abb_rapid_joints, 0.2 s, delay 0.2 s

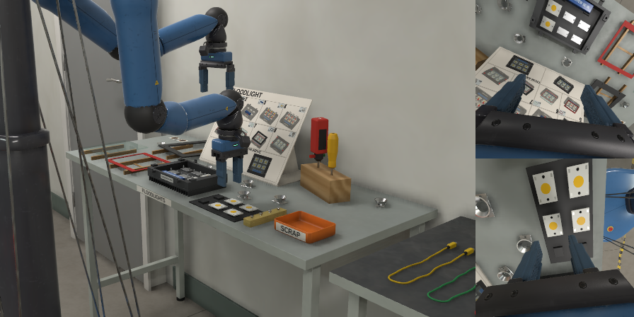R joints 2 -4 97 0 -93 -77, 413 -227 74, 0 1 -100, -97 26 0, 46. L joints -24 45 64 0 -109 24, 624 -22 292, 0 0 -100, 0 100 0, 94. Torso joints 816. Base. Camera -870 -1159 557, 79 56 -26, 58 -82 0
T_ROB_R: MoveAbsJ [2.1,-3.7,97.1,0.3,-93.1,-77.1], vmax, fine, tool0;
T_ROB_R: g_MoveTo 45.8;
T_ROB_L: MoveAbsJ [-23.5,44.7,64.2,0.0,-108.9,23.6], vmax, fine, tool0;
T_ROB_L: g_MoveTo 94.0;
Set_torso [816.1];
Set_base [0.0,0.0,0.0];

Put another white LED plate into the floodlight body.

T_ROB_R: MoveAbsJ [4.8,-4.2,94.6,-0.1,-90.2,-79.8], vmax, fine, tool0;
T_ROB_L: MoveAbsJ [-23.6,44.6,64.3,0.0,-108.9,23.6], vmax, fine, tool0;
